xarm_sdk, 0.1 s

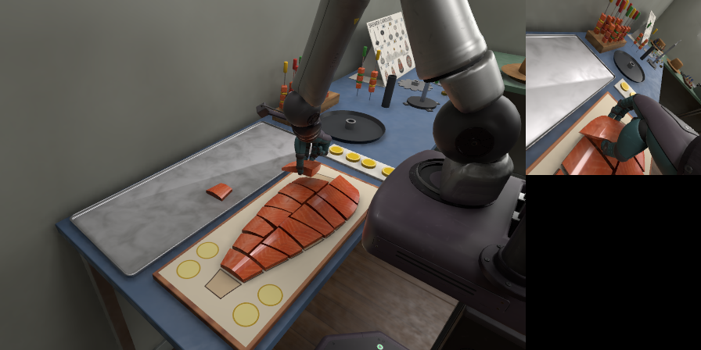R 401 -78 82, 0 0 -100, 22 -98 0, 40, tips 15 17 124, 23 72 125, 6 72 125, -10 41 61, -21 40 55. Base. Camera 21 580 571, 51 -64 -57, -77 -63 2
arm.set_servo_cartesian([401.0, -77.6, 82.3, -179.8, -0.1, 12.8])
arm.set_gripper_position(358)
arm.move_thumb(14.8, 16.5, 124.1)
arm.move_index(23.4, 71.7, 125.5)
arm.move_middle(6.2, 72.3, 125.5)
arm.move_ring(-9.6, 40.8, 60.8)
arm.move_little(-21.3, 39.6, 55.1)
base.move(0.0, 0.0, 0.0)

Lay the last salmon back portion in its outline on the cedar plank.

arm.set_servo_cartesian([378.0, -136.2, 76.8, -179.8, -0.1, 9.8])
arm.set_gripper_position(229)
arm.move_thumb(15.0, 21.9, 123.6)
arm.move_index(23.1, 68.8, 125.0)
arm.move_middle(6.2, 69.9, 124.8)
arm.move_ring(-9.7, 41.0, 60.6)
arm.move_little(-21.1, 39.5, 55.1)
base.move(-0.1, -0.1, 0.0)
